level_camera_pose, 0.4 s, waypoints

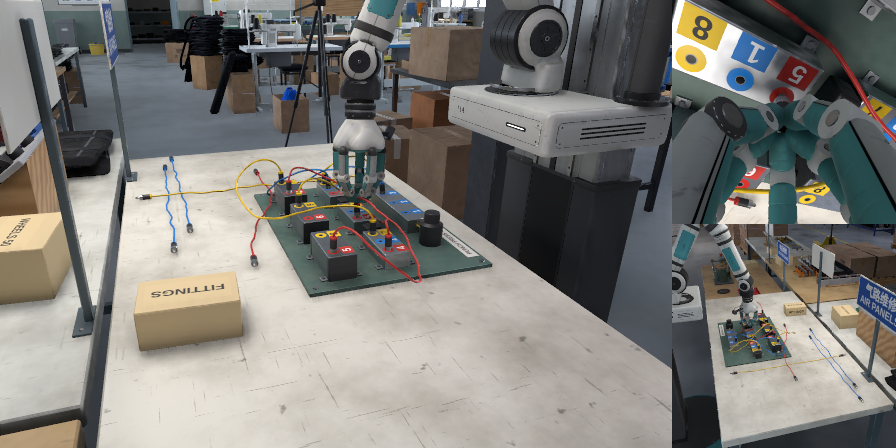R 43 352 982, -2 99 -15, -10 -15 -98, 5, tips 0 -12 147, 12 -5 147, 5 7 146, -7 7 146, -12 -5 147. Base. Camera 437, 0 39 92, 100 0 0
R511588496498599485490485402005t500500500i500500500m500500500r500500500l500500500 B500500500

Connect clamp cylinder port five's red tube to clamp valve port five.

R511591496498599486490486402000t500502500i498501499m494496497r509498498l502501499
